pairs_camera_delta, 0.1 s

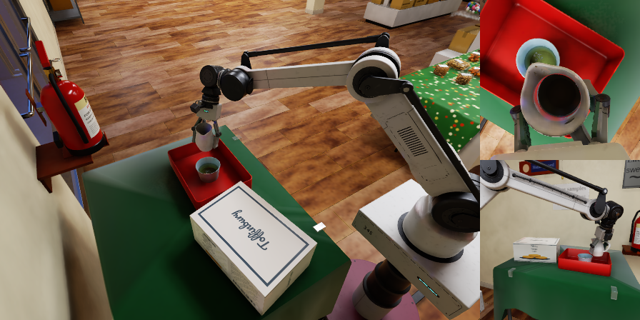R -135 -68 1031, -17 91 38, -94 -27 21, 73. Camera 1710, 0 -73 -68

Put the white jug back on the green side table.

position x=-17 y=+25 z=-40 rotation rx=-4.0 ry=-0.6 rz=-0.9 grip=-16
